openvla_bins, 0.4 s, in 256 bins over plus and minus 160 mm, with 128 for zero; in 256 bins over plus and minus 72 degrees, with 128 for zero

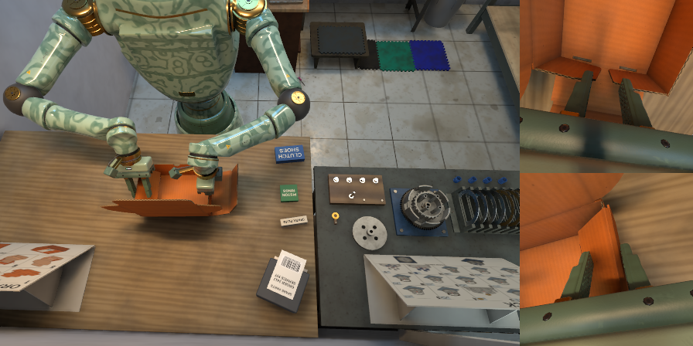R -373 64 978, 7 84 54, -100 3 8, 35. L -162 41 978, -9 41 91, -1 -91 41, 34. Base. Camera 984, -1 -41 -91

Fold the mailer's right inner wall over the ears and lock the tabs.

128 128 128 128 128 128 81 129 131 135 128 126 125 79 128 128 128
